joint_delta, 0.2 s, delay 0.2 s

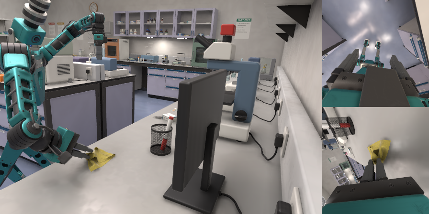R joints 135 67 136 57 53 80 -43, 338 -641 40, 68 47 -57, -47 -33 -82, 11. L joints 132 8 -101 75 -49 98 -114, 410 -11 316, 0 0 -100, 0 -100 0, 94. Torso joints 153. Camera 363 -1320 388, 31 91 -27, 95 -30 5

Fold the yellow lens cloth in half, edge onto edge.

R506500490499501506499489
